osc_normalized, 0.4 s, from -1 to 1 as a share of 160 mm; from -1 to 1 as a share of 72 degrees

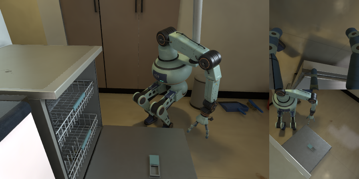R -14 379 191, 20 -10 -97, 80 59 11, 142, tips 0 -82 147, 71 41 147, -71 41 146. Camera 1003 794 1086, -58 -66 -47, -75 66 0

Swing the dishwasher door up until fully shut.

[0.066, -0.038, -0.465, 0.001, 0.005, -0.008, -1.00, 0.000, 0.000, 0.000, 0.000, 0.000, 0.000, 0.000, 0.000, 0.000]
